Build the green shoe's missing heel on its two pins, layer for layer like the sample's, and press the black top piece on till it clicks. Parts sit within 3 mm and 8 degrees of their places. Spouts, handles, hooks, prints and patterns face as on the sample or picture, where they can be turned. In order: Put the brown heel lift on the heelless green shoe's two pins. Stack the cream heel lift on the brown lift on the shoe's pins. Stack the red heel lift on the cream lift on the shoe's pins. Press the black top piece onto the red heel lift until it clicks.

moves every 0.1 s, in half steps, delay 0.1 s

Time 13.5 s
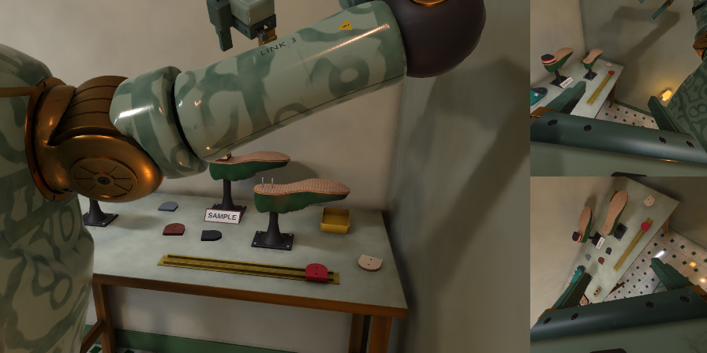C521 R493516418508583555563539432110e536500342 L376539426594533511510506401110e283561376

hold
B501500504
B503500514
B506500528
B510500541
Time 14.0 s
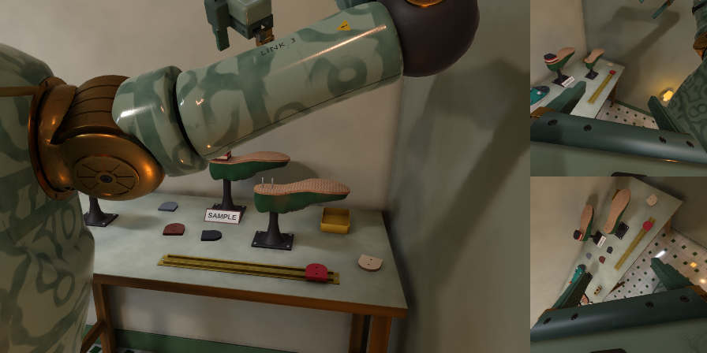C521 R490516421506583555565539434110e535500344 L373539426593533514512506401110e282561375

B512500553
R499500502 B514500563
B516500570
B517500573
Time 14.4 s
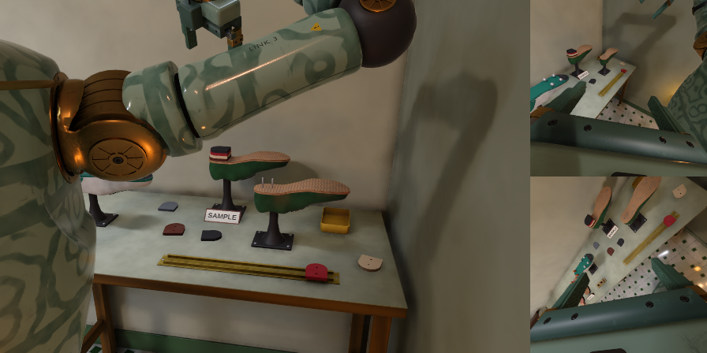C521 R470516442496583555576539448110e528500377 L354539425589533531531506405110e274561356

B517500575
B517500574
B516500569
B514500561
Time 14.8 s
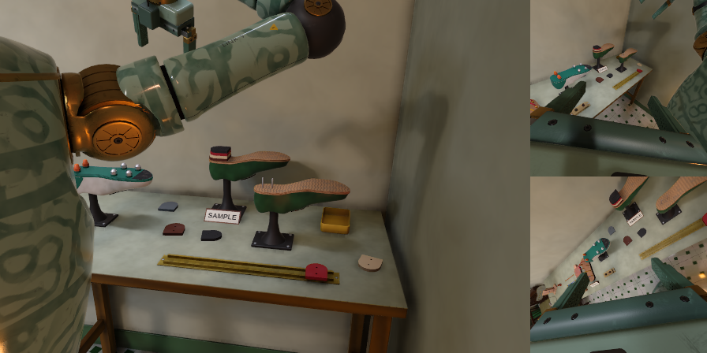C521 R446517459485583553585539463110e518500403 L335539420581533548549506413110e270561339

B512499552
B509499541
B506500527
B503500513
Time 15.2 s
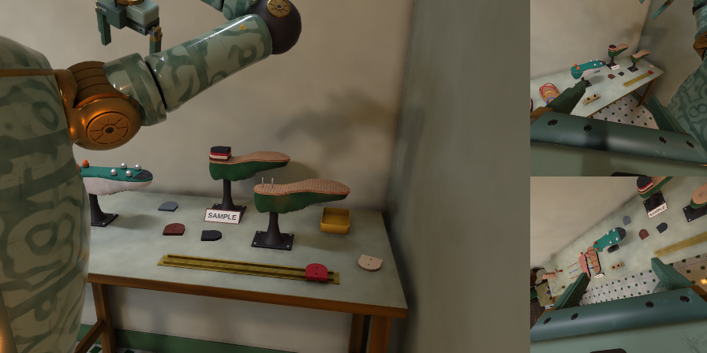C521 R426517469478583551589538476110e504500426 L322539414574533559561506421110e270561323

hold
hold
hold
hold
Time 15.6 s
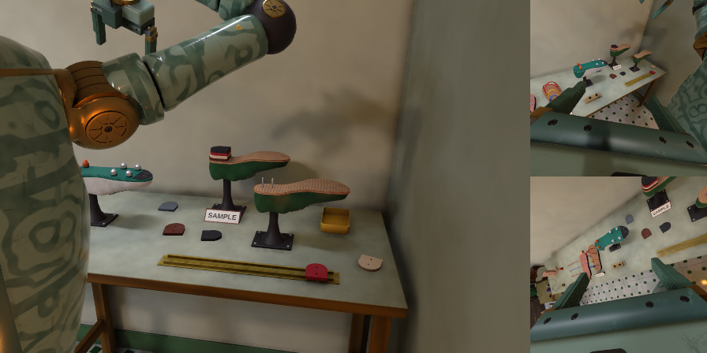C521 R424516469477583551589539477110e501500429 L321539413573533560562506422110e270561321

hold
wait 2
R500502500 L500502500
R500512500e500504491 L500512500e496508498
R499528502e501512482 L499528502e492520498
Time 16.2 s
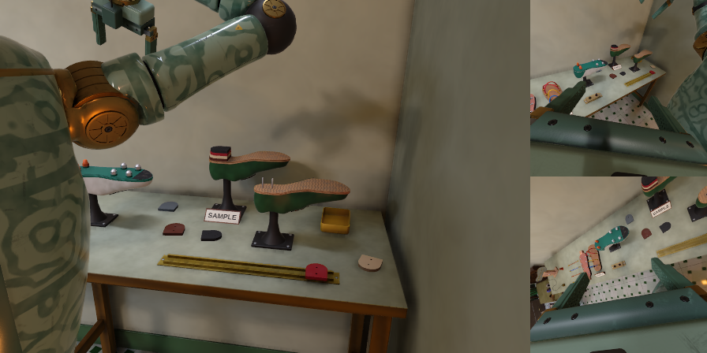C521 R424517469477583551589539477110e502500429 L321539413573533560562506422110e270561321

R499544502e501526482 L499544502e490532497
R499552502e502536488 L500552500e492540493
R500546500e501536489 L500546500e493538496
R501540498e499534490 L501540498e492536498
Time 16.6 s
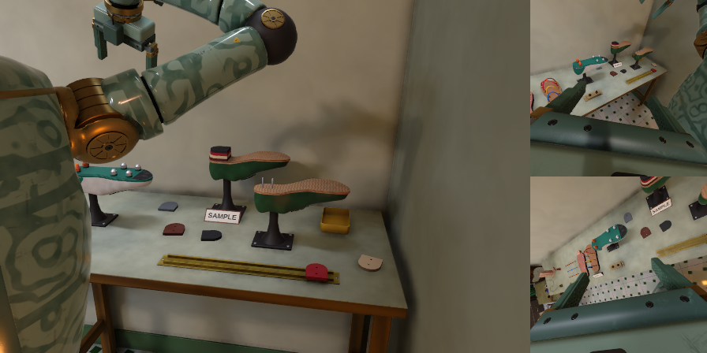C521 R424527470477583550590538477110e502508425 L321550414573533560562506422110e268569319

R501538498e499534490 L501538498e491536500
R501538498e499534490 L501538498e490536501
R501536498e499532486 L501534498e490536501
R504528497e496528482 L501528498e488534505
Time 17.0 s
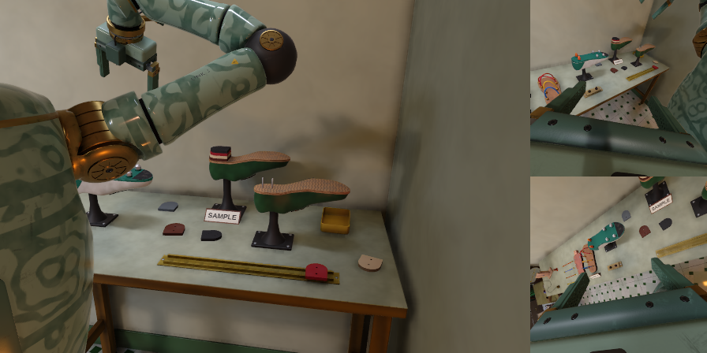C521 R424534470477583550590538478110e502513424 L321557414573533560562506422110e267575319

R504514497e498516478 L502514496e490522506
R502502496e500502484 Le495506502
hold
hold
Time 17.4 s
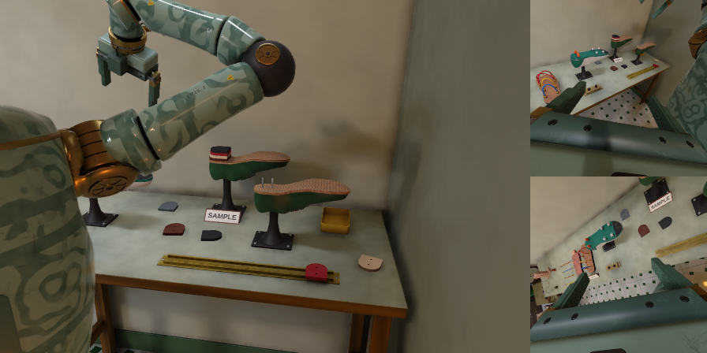C521 R424538470477583551590538478110e501517420 L321561414573533560562506422110e265580320

hold
R501512510499500497475
R505524516499500493500 L500500500
R507542524500500487500
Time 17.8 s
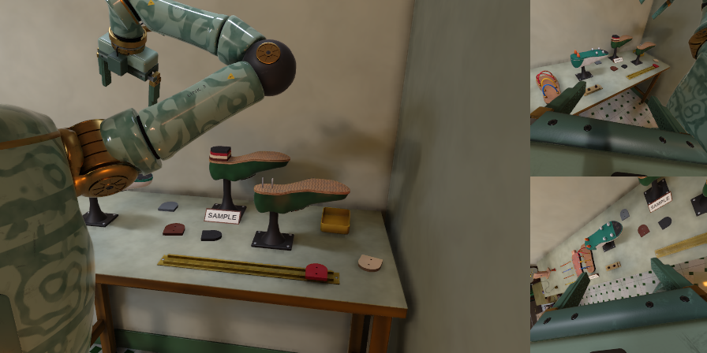C521 R424540470478584550590537478085e501517421 L321561413573533560562506422110e265579320

R509554534501498485500
R510570544502494483500
R514582551502492483500
R515588552501492485500
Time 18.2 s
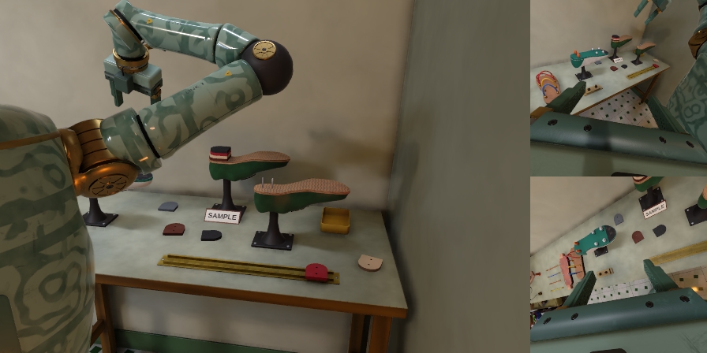C521 R426553479486585551594526481085e500519425 L321561413573533560562506422110e265579320

R514590553502492488500
R513590552501492489500
R512590550501492489500
R510590549501490489500
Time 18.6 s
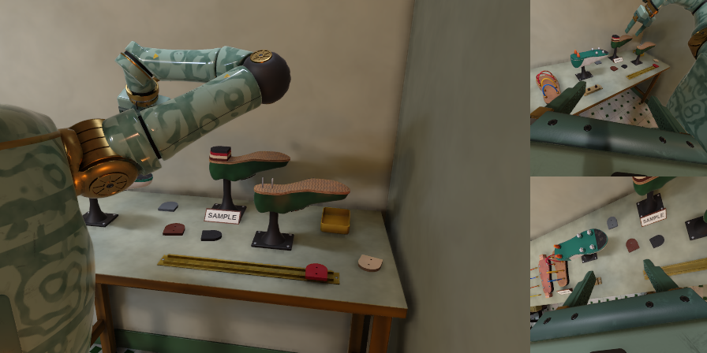C521 R428573490491586550598518487085e499524432 L321561413573533560562506422110e265579320

R510590549501490489500
R510592549501492489500
R509592546503494490500
R507594545502494492500
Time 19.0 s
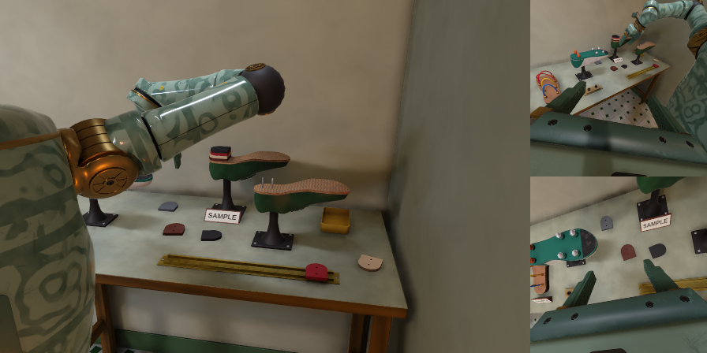C521 R430590499494586550599511493085e498529439 L321561413573533560562506422110e265579320

R506594544502492492500
R507596542499492493500
R508594541499494493500
R506596540501496494500
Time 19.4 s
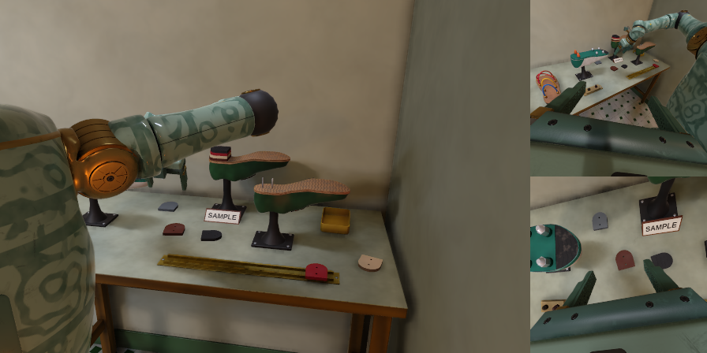C521 R431613509496587549600505499085e494547448 L321561413573533560562506422110e265579320

R503594536501496494500
R504582527
R502566517502498496500
R501546510
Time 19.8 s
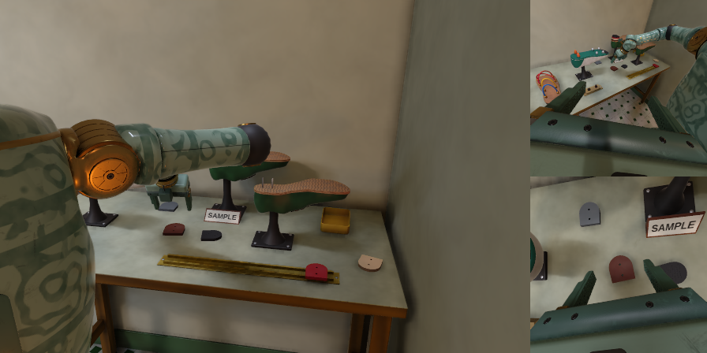C521 R432630515498587549600501502085e492561450 L321561414573533560562506422110e265579320

R502530505
R501516503
R500506500
hold
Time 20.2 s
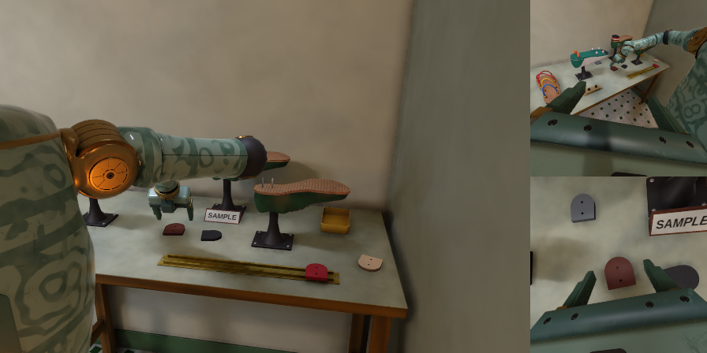C521 R432638516499587550600500502085e490567450 L321561413573533560562506422110e265579320

hold
hold
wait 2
R497512501500498500500
R494526503
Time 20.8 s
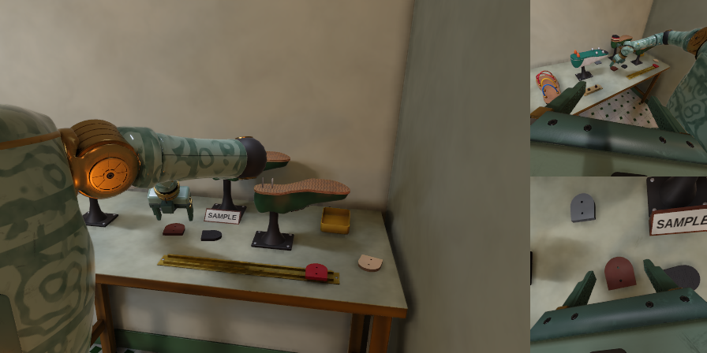C521 R432638516499587550600500502085e490567450 L321561413573533560562506422110e265579320

R495534504
R497532501
R500526500
R501518498
